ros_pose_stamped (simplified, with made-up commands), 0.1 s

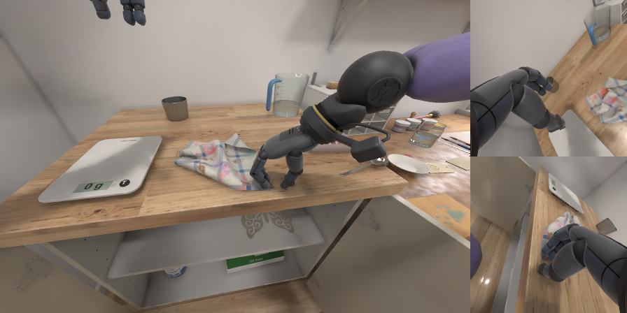R 447 -125 17, -3 -3 -100, 45 89 -4, 20, tips 17 22 105, 26 58 106, 7 58 106. L 588 113 280, -1 1 -100, -98 21 1, 58, tips 17 -4 106, 26 -78 107, 7 -78 107. Head -9 36. Camera 239 -13 238, 80 -12 -58, -15 -99 0
right_pose: {position: {x: 0.4470, y: -0.1252, z: 0.0165}, orientation: {x: -0.230, y: -0.973, z: 0.020, w: 0.011}}
right_gripper: {position: 0.0201}
right_thumb: {thumb_x: 0.0168, thumb_y: 0.0224, thumb_z: 0.1054}
right_index: {index_x: 0.0263, index_y: 0.0581, index_z: 0.1064}
right_middle: {middle_x: 0.0072, middle_y: 0.0581, middle_z: 0.1064}
left_pose: {position: {x: 0.5882, y: 0.1132, z: 0.2800}, orientation: {x: -0.627, y: 0.779, z: 0.005, w: 0.001}}
left_gripper: {position: 0.0581}
left_thumb: {thumb_x: 0.0168, thumb_y: -0.0039, thumb_z: 0.1064}
left_index: {index_x: 0.0263, index_y: -0.0775, index_z: 0.1069}
left_middle: {middle_x: 0.0072, middle_y: -0.0775, middle_z: 0.1069}
head: {pan: -0.151, tilt: 0.620}

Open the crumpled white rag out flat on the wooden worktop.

right_pose: {position: {x: 0.4478, y: -0.1266, z: 0.0136}, orientation: {x: -0.232, y: -0.972, z: 0.023, w: 0.013}}
right_gripper: {position: 0.0204}
right_thumb: {thumb_x: 0.0163, thumb_y: 0.0220, thumb_z: 0.1055}
right_index: {index_x: 0.0263, index_y: 0.0585, index_z: 0.1067}
right_middle: {middle_x: 0.0072, middle_y: 0.0586, middle_z: 0.1068}
left_pose: {position: {x: 0.5948, y: 0.1011, z: 0.2422}, orientation: {x: -0.608, y: 0.794, z: 0.001, w: -0.001}}
left_gripper: {position: 0.0525}
left_thumb: {thumb_x: 0.0168, thumb_y: -0.0072, thumb_z: 0.1054}
left_index: {index_x: 0.0263, index_y: -0.0735, index_z: 0.1070}
left_middle: {middle_x: 0.0072, middle_y: -0.0735, middle_z: 0.1070}
head: {pan: -0.151, tilt: 0.619}
